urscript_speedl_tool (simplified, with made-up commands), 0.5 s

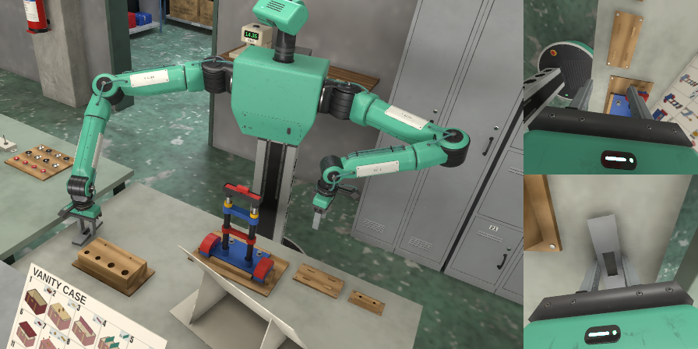R -550 1127 1217, 0 100 0, -96 0 26, 36. L 291 901 1113, -1 100 1, -46 0 -89, 60. Base. Camera 1141, 6 55 83, 99 -10 0

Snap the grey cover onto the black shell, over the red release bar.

right: speedl(in_tool([0.010, -0.042, -0.184, 0.00, 0.01, -0.31]), a=5)
right: rq_move(194)
left: speedl(in_tool([0.000, 0.000, 0.000, 0.00, 0.00, 0.00]), a=5)
left: rq_move(116)
set_base([0.000, 0.000, 0.000])
